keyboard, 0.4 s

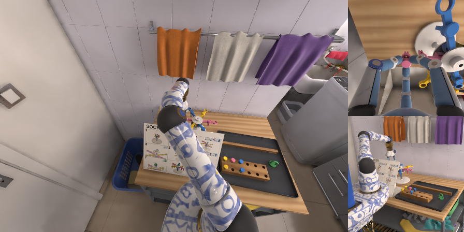R 39 640 574, -2 100 0, 79 2 -61, 19, tips 0 -17 146, 15 9 146, -16 9 146. Base. Camera 797, 0 74 67, 100 0 0

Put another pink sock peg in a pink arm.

> d1 f7 z2 thumb 0 -7 3 index 9 5 4 middle -10 5 4
